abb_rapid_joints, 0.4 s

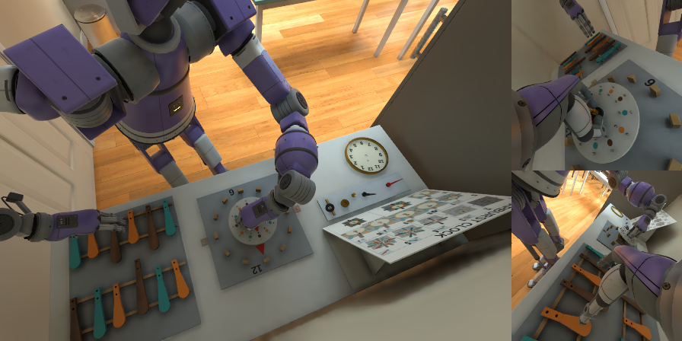R joints 86 134 -116 128 131 -41 -108, 100 -378 89, 0 -1 -100, 49 87 -1, 96, tips 15 -12 123, 21 106 124, 4 106 125, -13 107 122. L joints 69 13 -58 85 77 -84 -63, 407 -69 57, 1 0 -100, 49 87 1, 10, tips 18 -29 108, 18 -62 109, 6 -45 64, -10 -43 56. Torso joints 459. Base. Camera 540 -245 785, -29 38 -88, 76 65 3
T_ROB_R: MoveAbsJ [85.9,134.2,-115.9,128.4,131.2,-40.6,-107.9], vmax, fine, tool0;
T_ROB_R: g_MoveTo 96.0;
T_ROB_R: Set_thumb [15.0,-12.0,123.1];
T_ROB_R: Set_index [21.1,105.7,124.2];
T_ROB_R: Set_middle [4.0,106.4,125.3];
T_ROB_R: Set_ring [-12.5,106.7,121.6];
T_ROB_L: MoveAbsJ [68.5,12.9,-57.8,85.5,77.2,-84.1,-62.6], vmax, fine, tool0;
T_ROB_L: g_MoveTo 9.6;
T_ROB_L: Set_thumb [18.2,-28.8,107.6];
T_ROB_L: Set_index [17.7,-62.3,108.6];
T_ROB_L: Set_middle [6.3,-44.5,63.7];
T_ROB_L: Set_ring [-10.1,-43.1,56.3];
Set_torso [458.9];
Set_base [0.0,0.0,0.0];

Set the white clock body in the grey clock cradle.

T_ROB_R: Set_thumb [14.9,-12.0,123.1];
T_ROB_R: Set_index [21.1,105.6,124.3];
T_ROB_R: Set_middle [3.9,106.3,125.3];
T_ROB_R: Set_ring [-12.6,106.7,121.6];
T_ROB_L: MoveAbsJ [68.3,13.0,-59.6,87.1,74.2,-83.3,-62.7], vmax, fine, tool0;
T_ROB_L: g_MoveTo 0.0;
T_ROB_L: Set_thumb [19.7,-46.8,97.6];
T_ROB_L: Set_index [21.6,-45.4,98.6];
T_ROB_L: Set_middle [6.3,-44.6,64.4];
T_ROB_L: Set_ring [-10.1,-43.1,56.2];
Set_base [-0.1,0.2,0.0];
